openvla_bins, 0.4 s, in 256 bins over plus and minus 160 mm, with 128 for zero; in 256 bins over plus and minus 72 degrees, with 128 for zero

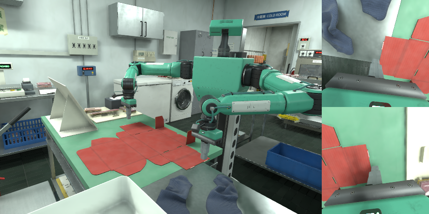R -203 63 1204, -4 97 25, -63 -22 74, 0. L 172 195 763, -4 96 26, -63 -23 74, 0. Base. Camera 427, 4 -96 -26

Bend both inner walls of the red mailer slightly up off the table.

130 152 131 128 128 128 0 122 151 136 128 129 128 0 128 128 128
